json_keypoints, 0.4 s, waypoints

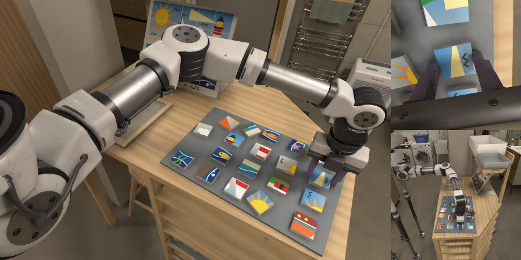R 693 -365 25, 0 0 -100, -3 -100 0, 47. Base. Camera 222 -266 539, 62 36 -69, 50 -87 -1
{"arm": {"points": [692.9, -364.8, 144.9, 694.1, -331.6, 24.8, 692.2, -399.0, 25.1]}, "base": [0.0, 0.0, 0.000]}

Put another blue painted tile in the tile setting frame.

{"arm": {"points": [693.4, -359.1, 160.0, 694.9, -328.4, 39.8, 692.3, -390.9, 40.1]}}
